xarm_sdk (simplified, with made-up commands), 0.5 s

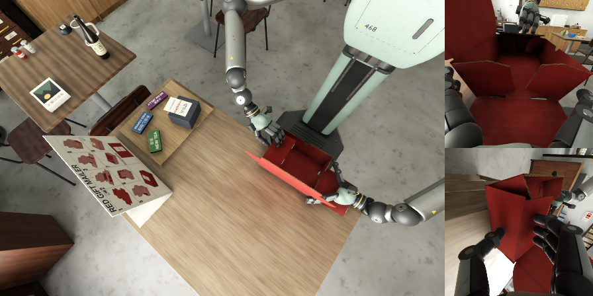R 496 -108 75, 12 81 -58, -22 59 78, 50, tips 0 -34 145, 23 33 146, 0 33 146, -23 33 146. L 499 124 34, 5 -98 -18, -100 -5 0, 126, tips 0 102 125, 23 -102 129, 0 -100 130, -23 -102 129. Base. Camera 865 -19 894, -24 -28 -93, -64 77 -6
right.set_servo_cartesian([495.8, -107.9, 74.8, 126.6, 14.3, -177.7])
right.set_gripper_position(335)
right.move_thumb(0.0, -34.5, 145.2)
right.move_index(23.0, 32.9, 146.5)
right.move_middle(0.0, 32.9, 146.5)
right.move_ring(-23.0, 32.6, 146.3)
left.set_servo_cartesian([499.5, 123.6, 33.9, -179.3, -79.8, -88.0])
left.set_gripper_position(850)
left.move_thumb(0.0, 102.3, 124.8)
left.move_index(23.0, -102.3, 128.5)
left.move_middle(0.0, -99.7, 130.3)
left.move_ring(-23.0, -102.0, 128.7)
base.move(0.0, 0.0, 0.0)

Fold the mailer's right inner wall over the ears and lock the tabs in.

right.set_servo_cartesian([495.4, -110.2, 70.2, 127.4, 14.6, -177.6])
right.set_gripper_position(336)
right.move_thumb(0.0, -34.9, 145.2)
right.move_index(23.0, 18.5, 143.5)
right.move_middle(0.0, 33.2, 146.6)
right.move_ring(-23.0, 32.2, 146.5)
left.set_servo_cartesian([499.9, 114.3, 34.7, -179.1, -79.8, -88.1])
left.move_thumb(0.0, 101.0, 126.1)
left.move_index(23.0, -102.6, 128.3)
left.move_middle(0.0, -98.9, 130.2)
left.move_ring(-23.0, -100.2, 129.6)
base.move(-0.1, -0.1, 0.0)
